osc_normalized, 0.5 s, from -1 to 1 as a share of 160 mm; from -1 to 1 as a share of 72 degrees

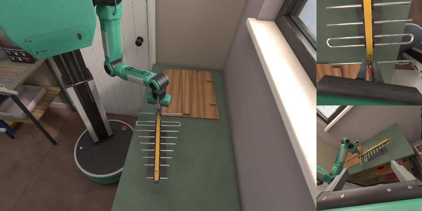R 363 -236 471, 33 82 -47, 74 -53 -41, 110. L 394 310 161, 1 1 -100, -71 -70 -1, 12. Base. Camera 911 -9 908, -56 34 -76, 51 86 1

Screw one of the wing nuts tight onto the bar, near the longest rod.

[0.000, 0.000, 0.000, 0.000, 0.000, 0.000, -1.00, 0.023, -0.025, -0.046, 0.000, 0.000, 0.000, 1.00, 0.000, 0.000, 0.000]
